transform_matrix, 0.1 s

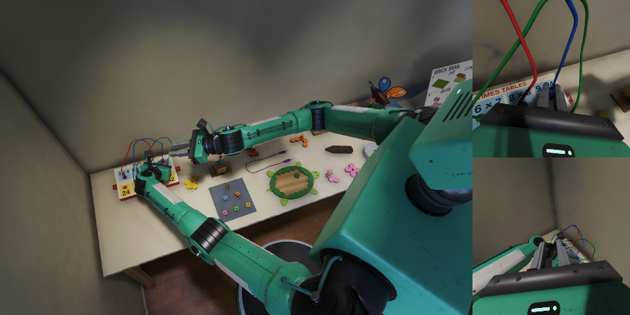R 667 64 300, 76 53 -37, 58 -82 0, 22. L 790 41 58, 39 -71 -59, -88 -48 1, 10. Base. Camera 217 380 1108, 28 -45 -85, -79 -61 6
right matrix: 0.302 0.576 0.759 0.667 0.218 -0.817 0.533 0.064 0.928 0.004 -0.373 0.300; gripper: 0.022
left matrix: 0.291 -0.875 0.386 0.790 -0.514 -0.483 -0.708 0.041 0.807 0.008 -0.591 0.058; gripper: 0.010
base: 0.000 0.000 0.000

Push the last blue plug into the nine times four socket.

right matrix: 0.303 0.576 0.759 0.668 0.219 -0.817 0.533 0.064 0.928 0.005 -0.373 0.300
left matrix: 0.292 -0.875 0.387 0.790 -0.515 -0.485 -0.707 0.041 0.806 0.008 -0.592 0.055; gripper: 0.000
